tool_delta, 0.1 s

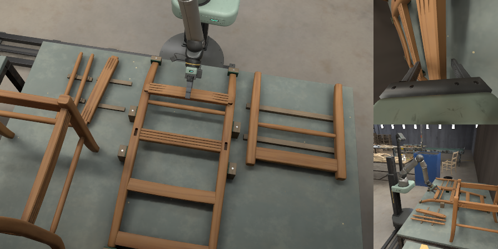R 50 1286 762, -12 65 -75, 10 76 64, 78. Camera 1386, 3 90 43, 100 -3 0

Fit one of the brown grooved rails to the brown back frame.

R500500501519500500500
